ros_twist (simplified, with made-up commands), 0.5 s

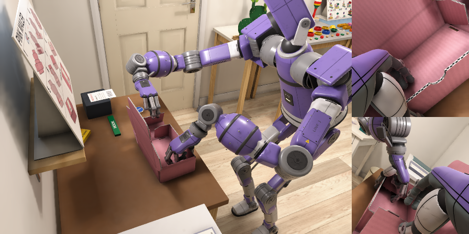R 600 -128 918, 3 40 -91, 3 91 40, 32, tips 15 24 125, 23 70 125, 6 70 125, -10 40 66. L 565 51 819, -6 -1 -100, -99 9 5, 55, tips 15 -10 124, 23 -83 125, 6 -79 125, -10 -40 64. Base. Camera 892 690 1538, -35 -73 -59, -91 41 2

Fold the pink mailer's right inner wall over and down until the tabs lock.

right_twist: {linear: {x: -0.007, y: -0.147, z: -0.023}, angular: {x: 0.43, y: -0.05, z: -0.37}}
right_gripper: {position: 0.032}
right_thumb: {thumb_x: 0.000, thumb_y: 0.002, thumb_z: 0.000}
right_index: {index_x: 0.000, index_y: 0.000, index_z: 0.000}
right_middle: {middle_x: 0.000, middle_y: 0.000, middle_z: 0.000}
right_ring: {ring_x: 0.000, ring_y: 0.000, ring_z: 0.000}
left_twist: {linear: {x: 0.000, y: 0.000, z: 0.000}, angular: {x: 0.00, y: 0.00, z: 0.00}}
left_gripper: {position: 0.055}
left_thumb: {thumb_x: 0.000, thumb_y: 0.000, thumb_z: 0.000}
left_index: {index_x: 0.000, index_y: 0.000, index_z: 0.000}
left_middle: {middle_x: 0.000, middle_y: 0.000, middle_z: 0.000}
left_ring: {ring_x: 0.000, ring_y: 0.000, ring_z: 0.000}
cmd_vel: {linear: {x: 0.000, y: 0.000}, angular: {z: 0.000}}
